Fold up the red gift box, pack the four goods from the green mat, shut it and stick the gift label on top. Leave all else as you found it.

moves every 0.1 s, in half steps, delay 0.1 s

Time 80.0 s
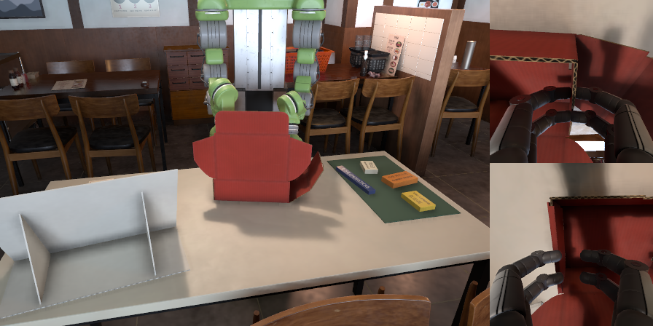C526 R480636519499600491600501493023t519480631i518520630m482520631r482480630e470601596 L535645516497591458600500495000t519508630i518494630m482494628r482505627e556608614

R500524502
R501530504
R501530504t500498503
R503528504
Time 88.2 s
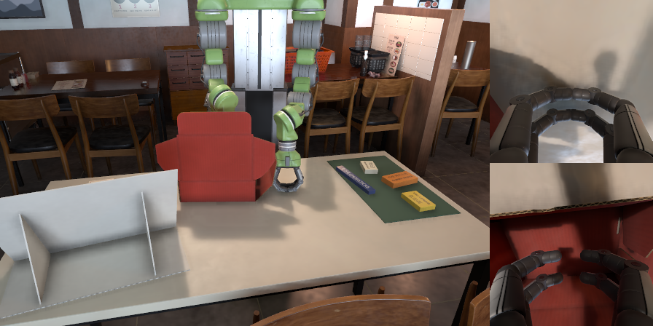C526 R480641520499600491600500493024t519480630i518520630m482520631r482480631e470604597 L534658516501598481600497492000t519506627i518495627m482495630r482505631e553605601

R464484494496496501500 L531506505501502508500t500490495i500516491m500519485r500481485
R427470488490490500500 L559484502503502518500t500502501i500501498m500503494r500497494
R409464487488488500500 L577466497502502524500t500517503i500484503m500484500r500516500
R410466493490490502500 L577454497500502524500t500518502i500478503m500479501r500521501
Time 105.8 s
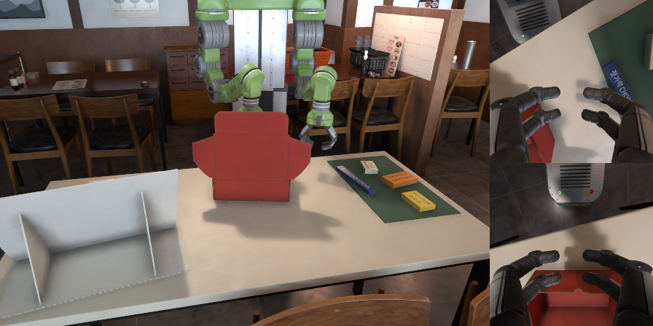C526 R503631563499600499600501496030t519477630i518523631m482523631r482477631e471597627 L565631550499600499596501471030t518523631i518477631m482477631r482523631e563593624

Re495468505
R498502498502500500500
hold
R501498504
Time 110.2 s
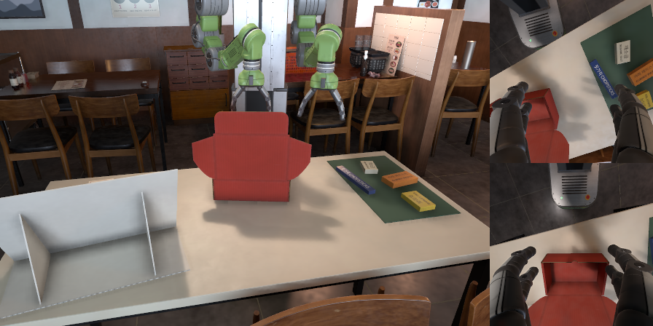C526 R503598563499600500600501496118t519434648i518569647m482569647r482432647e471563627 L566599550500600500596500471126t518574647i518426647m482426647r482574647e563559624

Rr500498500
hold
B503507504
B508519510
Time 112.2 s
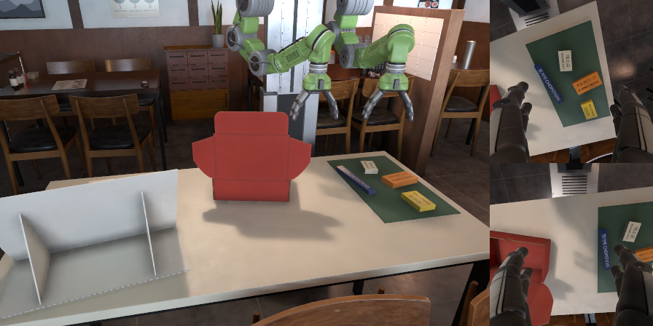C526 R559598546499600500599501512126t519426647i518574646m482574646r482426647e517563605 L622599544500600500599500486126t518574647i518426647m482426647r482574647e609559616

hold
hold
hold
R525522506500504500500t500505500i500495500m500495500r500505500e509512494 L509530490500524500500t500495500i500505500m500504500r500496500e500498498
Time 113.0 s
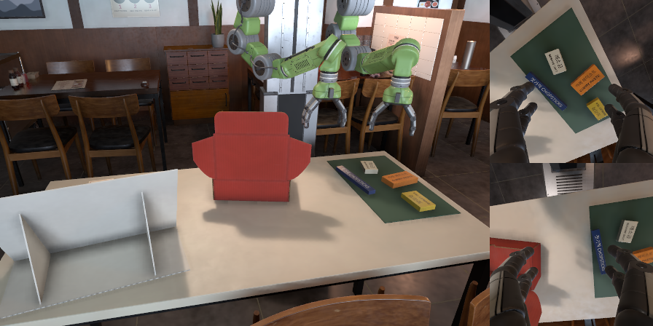C526 R570607548499600500600501507110t519436647i518562647m482562647r482437647e520567603 L627611539500600501590501456111t518564647i518436647m482437647r482563647e610561613

R567556515498510498500t500506500i500488500m500488500r500511500 L526574475498558498500t500494500i500511500m500511500r500489500
R565554515498508498500t500505500i500488500m500488500r500510500 L526574475498558498500t500494500i500510500m500510500r500495500
R565554515499508496500t500506500i500490500m500490500r500510500 L524574476498558498500t500494500i500505500m500505500r500494500
R561550514499508496500t500507500i500495500m500495500r500509500e529512491 L524570476498554500500t500493500i500504500m500504500
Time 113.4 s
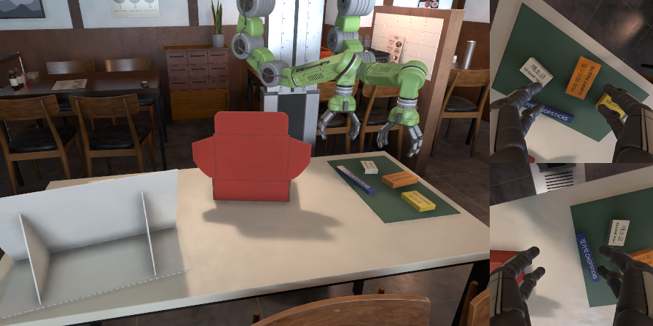C526 R584619550499600500600501500088t519444647i518549647m482549647r482449647e527573600 L633627533500600501564501423091t518556647i518448647m482449647r482552647e612566608

R553544511500508498500t500508500i500496500m500496500r500504500 L523560480498548500500t500500501i500506500m500506500r500492500
R536530508t500509500r500504500 L516540485498534498500t500491501i500521499m500521499r500480499
R519518507500502498500t500503499i500489499m500489499r500509499 L507524493498518498500t500499500i500501500m500499500r500501500
R507506505t500499500i500499500m500499500r500501500 L500508498498508498500t500497499i500495500m500495500r500505500
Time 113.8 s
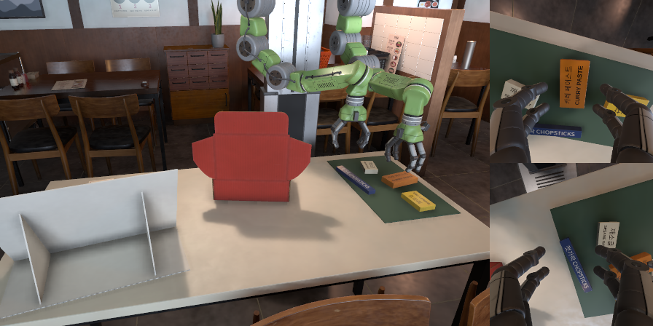C526 R594628552499600500600501496073t519454647i518544647m482544647r482455647e533575598 L637638529500600501539501408073t518549648i518460646m482460647r482540646e614569603

Rt500502500r500499500e500500500 Le500514500
Ri500505500r500497500 L498496502
hold
Re498488500 L500504500e501488496
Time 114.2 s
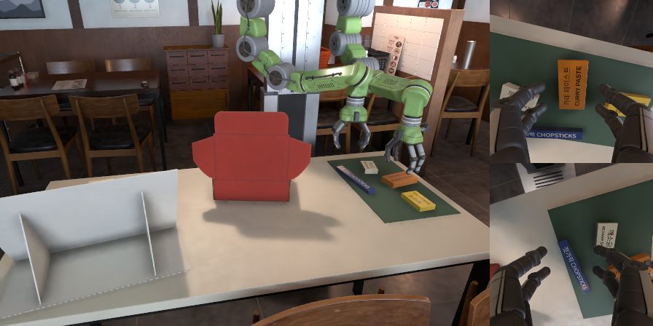C526 R595628552500600500600500496071t519456647i518543647m482543647r482457647e534575598 L637639529500600500537500407081t518549647i518451647m482452647r482548646e614571603

L500532500e503498493
L502558502
L501566504500500502500
L500550502
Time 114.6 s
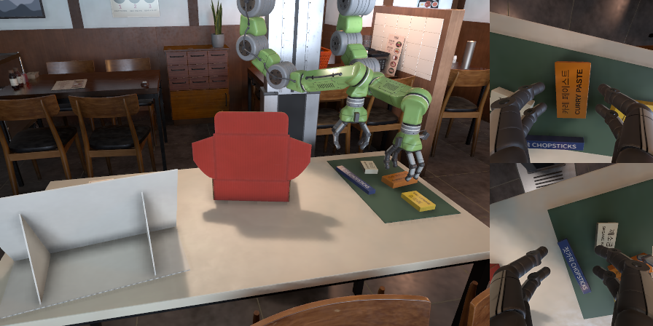C526 R595628552500600500600500496071t519456647i518544646m482543647r482457647e533574598 L638647529500600500537500407081t518549647i518451647m482451647r482549646e614571602

L498530502
L496510503
hold
Lt500497500i500503500m500503500r500497500
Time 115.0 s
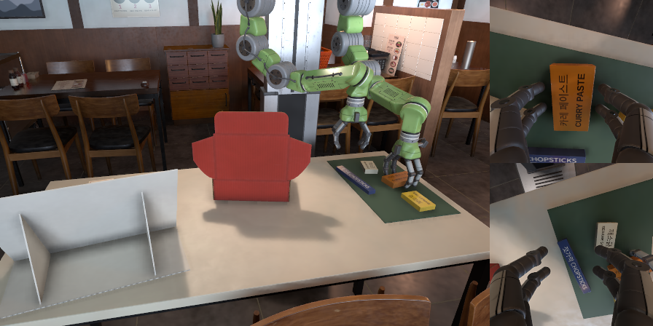C526 R595628552500600500600500496071t519456647i518544646m482543647r482457647e533574598 L638653529499600500537501407081t518549647i518451647m482451647r482549646e615573601

Lt500494500i500505500m500505500r500495500
Lr500495500
Li500505500m500505500r500495500
Lt500496500i500505500m500505500r500495500
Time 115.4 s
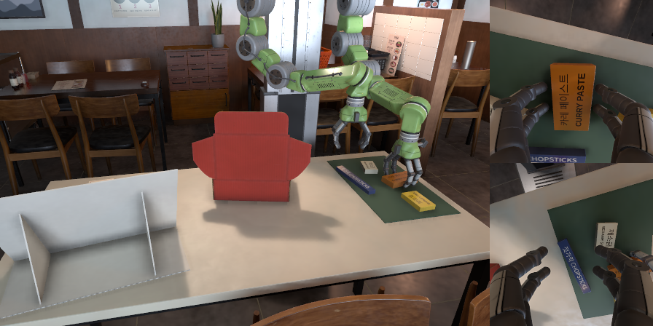C526 R595628552500600500600500496071t519456647i518544646m482543647r482457647e533574598 L638653529499600500537500407072t518543647i518455647m482455647r482544646e615573601

Lt500496500i500505500m500505500r500495500
Lt500496500i500505500m500505500r500495500
Lt500495500i500505500m500505500r500495500
Lt500495500i500505500m500505500r500495500
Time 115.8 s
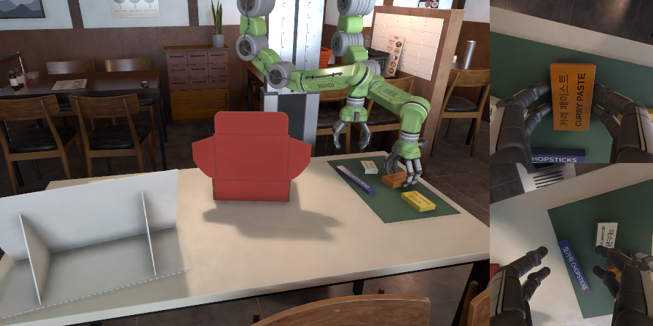C526 R595628552500600500600500496071t519456647i518544646m482543647r482457647e533574598 L638653529499600500537500407062t518539647i518461647m482461647r482539646e615573601

Lt500495500i500505500m500505500r500495500
Lt500501500i500505500m500505500r500501500
Lt500497499r500496499
Lt500496499i500506499m500506499r500494499
Lt500494499i500504499m500504499
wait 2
Li500505499m500505499
hold
L498496502
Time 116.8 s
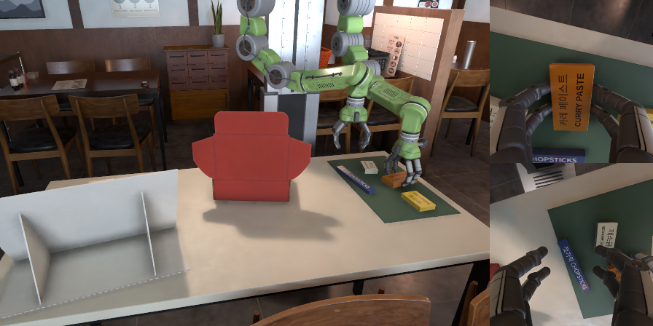C526 R595628552500600500600500496071t519456647i518544646m482543647r482457647e533574598 L638653529499600500537500407055t518535646i518464646m482464646r482536646e615573601

hold
L498496502
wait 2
L498464502
R502500502 L501432504500498500500
R511504504 L510430512500486500500
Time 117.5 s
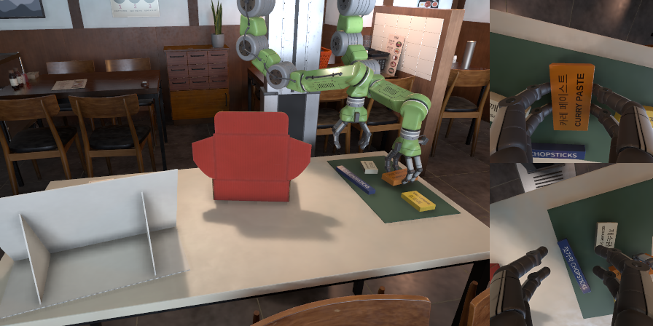C526 R595628552500600500600500496071t519456647i518544646m482543647r482457647e533574598 L638648529499600500537500407055t518535646i518464646m482464646r482536646e615572602

R521510505 L522444523500470500500
R534516506 L534458531500458500500
R541518505 L542468533500450500500
R544520507500502498500 L545472537502446500500
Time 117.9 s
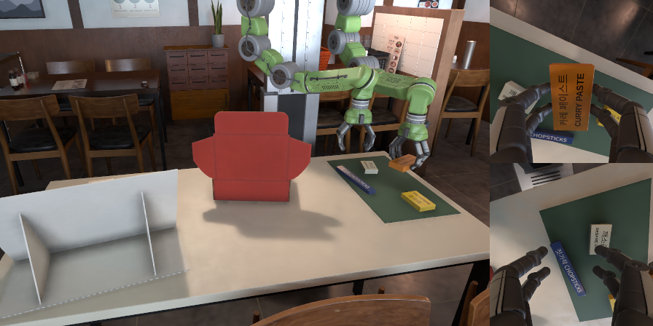C526 R601631553499600500600501496071t519457647i518544646m482543647r482456647e537574597 L643637534499600499558500418055t518535646i518464646m482464646r482536646e615570606

R544518507 L543472537502446500500
R542518507 L541472538502448500500
R542518507 L541472536500448500500
R539518505 L538474534500452500500
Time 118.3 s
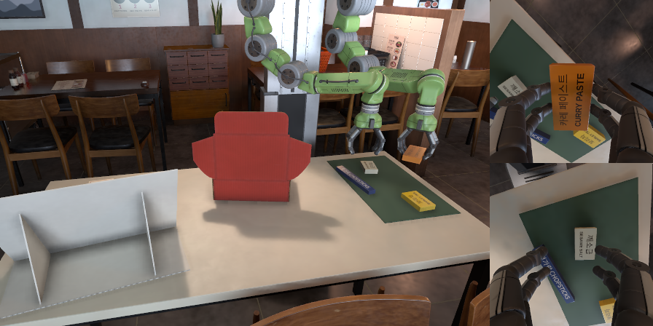C526 R611636554500600500600500495071t519457647i518544646m482543647r482457647e544573595 L653632541499600500585500447055t518535646i518464646m482464646r482536646e616570609

R534514506 L534476531502458500500
R523510504 L524482520502470498500
R511506502 L512490512502482498500
R502500502 L501496508
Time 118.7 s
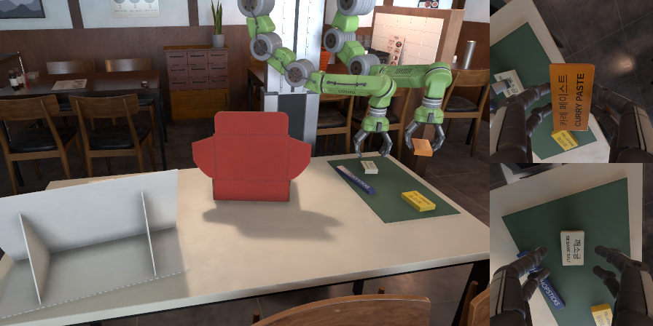C526 R617639554500600500600500495071t519457647i518544646m482543647r482457647e550571593 L660628547500600500596500472055t518535646i518464646m482464646r482536646e617569611

L499496504
R498498502
hold
R498504502
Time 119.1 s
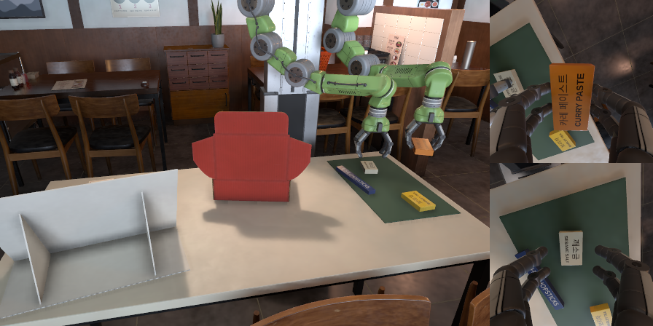C526 R618639554500600500600500495071t519457647i518544646m482543647r482457647e550571593 L660628547500600500596500473055t518535646i518464646m482464646r482536646e617569611

R496530503
R494558501
R494564501
R496552501e509496494
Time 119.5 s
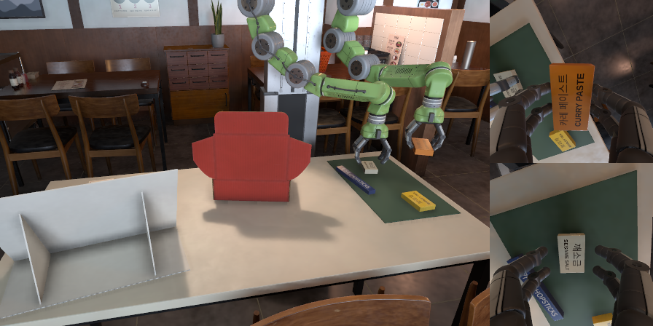C526 R617647555500600500600500495071t519457647i518544646m482543647r482456647e551572593 L660628547500600500596500473055t518535646i518464646m482464646r482536646e617569611

R498528502
R498508502
hold
Rt500503499i500497500m500497500r500503500
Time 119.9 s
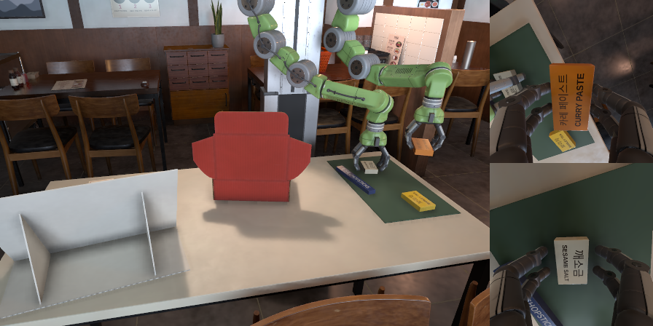C526 R617653555500600500600500495071t519457647i518544646m482543647r482456647e552571592 L660628547500600500596500473055t518535646i518464646m482464646r482536646e617569611

Rt500505499i500495500m500495500r500505500
Rt500505500i500495500
Rt500505500i500495500m500495500r500505500
Rt500505500i500495500m500495500r500505500
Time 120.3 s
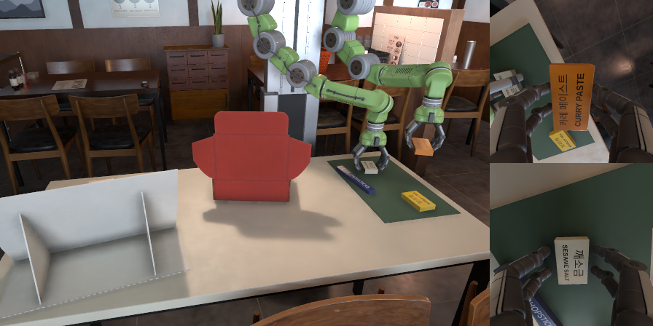C526 R617653555500600500600500495062t519461646i518540646m482539647r482461647e552572592 L660628547500600500596500473055t518535646i518464646m482464646r482536646e617569611

Rt500505500i500495500m500495500r500505500
Rt500505500i500495500m500495500r500505500
Rt500505500i500495500m500495500r500505500
Rt500505500i500495500m500495500r500505500
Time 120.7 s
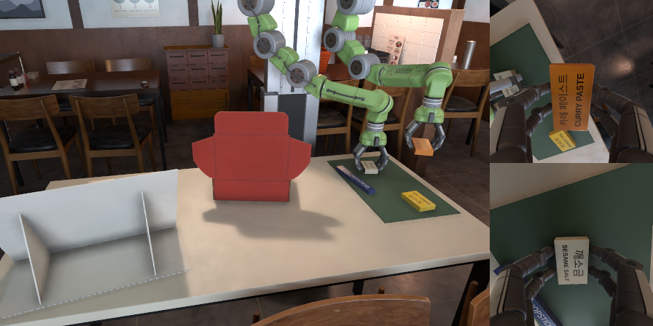C526 R617653555500600500600500495051t519467646i518534646m482534647r482466647e552572592 L660628547500600500596500473055t518535646i518464646m482464646r482536646e617569611

Rt500505500i500495500m500495500r500505500
Rt500499500i500495500m500495500r500505500
Rt500501500i500498500m500497500r500502500
Rt500505499i500494499m500493499r500506499
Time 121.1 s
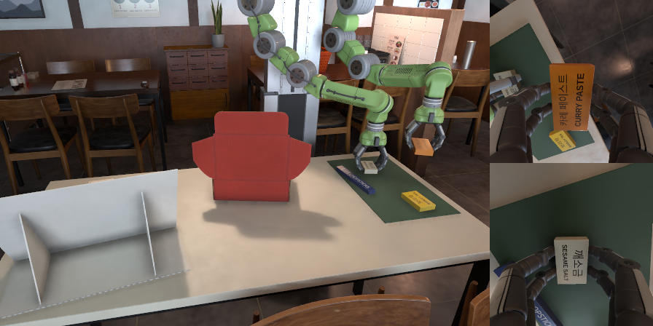C526 R617653555500600500600500495046t519469647i518531647m482531647r482469647e552572592 L660628547500600500596500473055t518535646i518464646m482464646r482536646e617569611

Ri500495499m500494498
hold
hold
R498464500 L496496501
R490432500 L490496502
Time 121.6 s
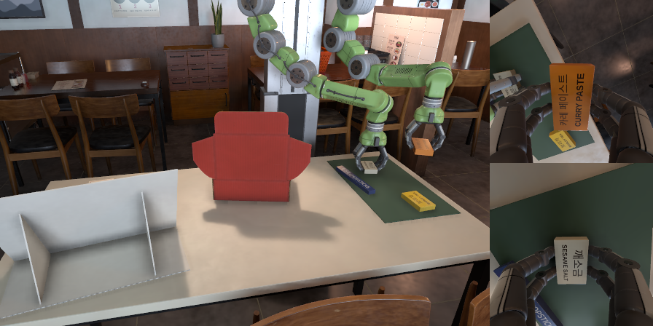C526 R617653555500600500600500495044t519470647i518531647m482530647r482470647e552572592 L660628547500600500596500473055t518535646i518464646m482464646r482536646e617569611

R462430492 L472494501
R427450486500498500500 L449492498
R399466481500496500500 L432490495
R386474477500496502500 L424490497
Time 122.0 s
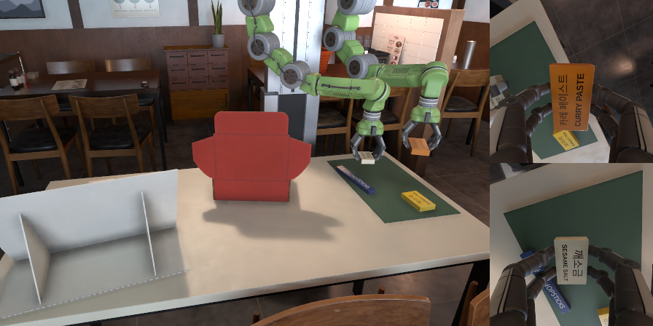C526 R610641553501600500600499496044t519470647i518531647m482530646r482470647e544573594 L655627547500600500596500473055t518535646i518464646m482464646r482536646e615569613

R382478475500496502500 L420490495
R384478475500496502500 L420490495
R384478475500496502500 L422490495
R384478475498496502500 L422490495
